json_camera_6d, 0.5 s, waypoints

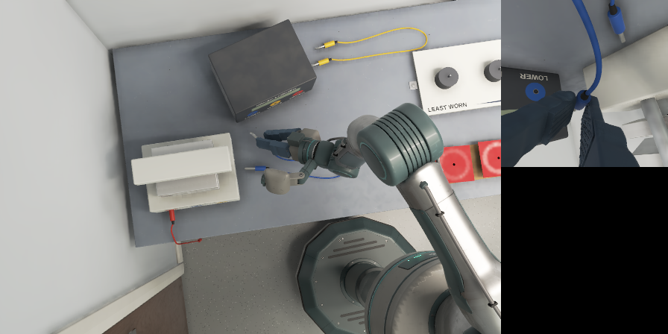R 32 -67 1330, -79 -19 58, -54 67 -51, 12. Base. Camera 2311, -1 -11 -99
{"arm": {"position": [0.032, -0.067, 1.330], "rotation": [0.296, 0.713, 0.636, -0.539, 0.674, -0.505], "gripper": 0.012}, "base": [0.000, 0.000, 0.000]}

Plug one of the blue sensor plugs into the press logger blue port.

{"arm": {"position": [0.036, -0.085, 1.310], "rotation": [-0.054, 0.816, 0.576, -0.751, 0.346, -0.562], "gripper": 0.000}, "base": [0.000, 0.000, -0.001]}
